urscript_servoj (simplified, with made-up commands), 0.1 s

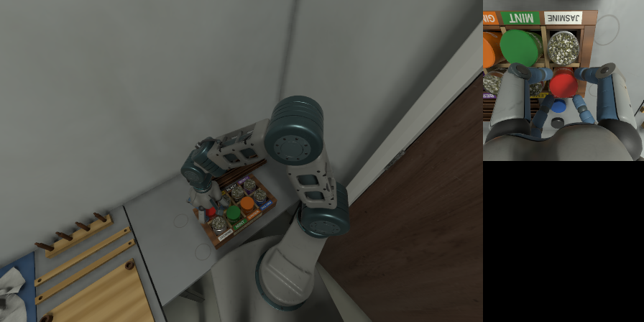R joints 55 -111 21 115 0 44 -7, 355 158 91, 1 1 -100, 45 89 1, 60, tips 0 -39 157, 40 0 157, 0 40 157, -40 0 157. Torso joints 540. Base. Camera 13 139 757, 61 -20 -77, -31 -95 0
servoj([0.9660, -1.9407, 0.3682, 2.0025, 0.0020, 0.7615, -0.1294])
rq_move(160)
set_thumb([0.000, -0.039, 0.157])
set_index([0.040, 0.000, 0.157])
set_middle([0.000, 0.040, 0.157])
set_ring([-0.040, 0.000, 0.157])
set_torso([0.540])
set_base([0.000, 0.000, 0.0000])

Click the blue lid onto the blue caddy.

servoj([0.9441, -1.8940, 0.3429, 1.9542, 0.0013, 0.8346, -0.1536])
rq_move(155)
set_thumb([0.000, -0.040, 0.157])
set_index([0.041, 0.000, 0.157])
set_base([0.000, 0.000, 0.0003])
